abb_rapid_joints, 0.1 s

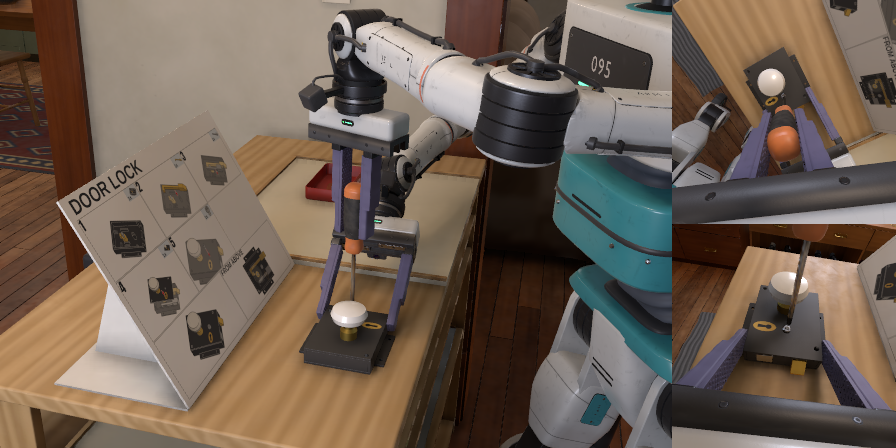R joints 25 53 -54 114 -110 32 -24, 440 -70 23, 37 73 -57, 89 -45 0, 95. L joints 95 3 -87 78 94 -94 -61, 453 -48 180, 0 0 -100, 68 -73 0, 29. Torso joints 383. Base. Camera 673 896 610, -18 -90 -40, -98 19 2
T_ROB_R: MoveAbsJ [24.6,53.1,-53.9,114.0,-110.0,32.0,-24.3], vmax, fine, tool0;
T_ROB_R: g_MoveTo 94.9;
T_ROB_L: MoveAbsJ [94.6,3.0,-86.5,78.4,93.7,-94.3,-61.1], vmax, fine, tool0;
T_ROB_L: g_MoveTo 28.8;
Set_torso [383.0];
Set_base [0.0,0.0,0.0];

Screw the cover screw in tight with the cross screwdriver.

T_ROB_R: MoveAbsJ [24.6,53.0,-54.0,113.9,-110.1,32.0,-24.2], vmax, fine, tool0;
T_ROB_R: g_MoveTo 84.9;
T_ROB_L: MoveAbsJ [95.0,3.0,-87.2,78.4,94.3,-94.1,-32.6], vmax, fine, tool0;
T_ROB_L: g_MoveTo 1.4;
